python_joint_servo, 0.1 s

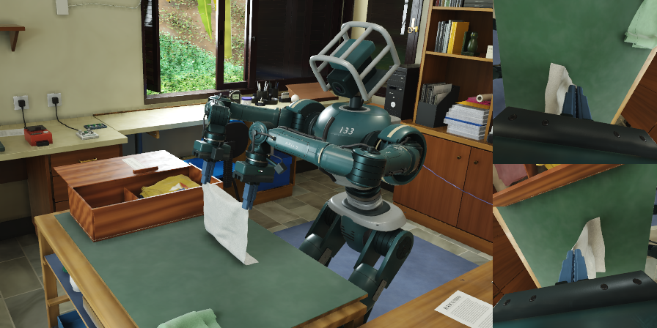R joints 99 42 -87 104 88 -91 -29, 492 -167 213, 22 1 -98, -98 -1 -22, 2. L joints 99 24 -87 96 87 -93 -17, 487 57 211, 21 1 -98, 98 1 21, 2. Torso joints 349. Base. Camera 1230 1089 764, -55 -77 -32, -82 57 3
right.servo_j([1.733, 0.737, -1.516, 1.808, 1.535, -1.584, -0.507])
right.gripper.move(0.002)
left.servo_j([1.730, 0.412, -1.518, 1.677, 1.523, -1.615, -0.300])
left.gripper.move(0.002)
torso.move(0.349)
base.move(0.000, 0.000, 0.000)

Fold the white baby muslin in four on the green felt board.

right.servo_j([1.696, 0.707, -1.531, 1.733, 1.496, -1.547, -0.551])
right.gripper.move(0.000)
left.servo_j([1.695, 0.392, -1.537, 1.603, 1.483, -1.579, -0.353])
left.gripper.move(0.000)
